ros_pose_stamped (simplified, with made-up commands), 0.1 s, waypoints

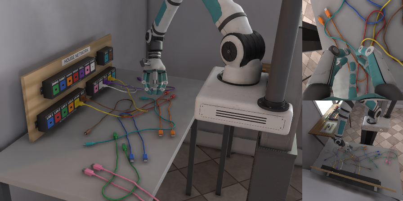R 437 -220 95, -16 41 -90, 32 -84 -44, 31, tips 0 -23 147, 22 -7 147, 14 19 146, -14 19 146, -22 -7 147. Base. Camera -9 1155 707, 29 -86 -41, -94 -33 3
pose: {position: {x: 0.4372, y: -0.2203, z: 0.0954}, orientation: {x: -0.958, y: -0.176, z: 0.042, w: 0.221}}
gripper: {position: 0.0306}
thumb: {thumb_x: 0.0000, thumb_y: -0.0230, thumb_z: 0.1469}
index: {index_x: 0.0220, index_y: -0.0071, index_z: 0.1467}
middle: {middle_x: 0.0138, middle_y: 0.0190, middle_z: 0.1462}
ring: {ring_x: -0.0136, ring_y: 0.0190, ring_z: 0.1463}
little: {little_x: -0.0216, little_y: -0.0070, little_z: 0.1469}
base: {forward: 0.0000, left: 0.0000, turn_left: 0.000}

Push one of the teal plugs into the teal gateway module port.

pose: {position: {x: 0.4473, y: -0.2265, z: 0.0916}, orientation: {x: -0.973, y: -0.088, z: 0.020, w: 0.212}}
gripper: {position: 0.0311}
thumb: {thumb_x: 0.0000, thumb_y: -0.0231, thumb_z: 0.1471}
index: {index_x: 0.0216, index_y: -0.0066, index_z: 0.1470}
middle: {middle_x: 0.0139, middle_y: 0.0191, middle_z: 0.1462}
ring: {ring_x: -0.0136, ring_y: 0.0192, ring_z: 0.1463}
little: {little_x: -0.0217, little_y: -0.0072, little_z: 0.1473}
base: {forward: 0.0002, left: 0.0000, turn_left: 0.001}
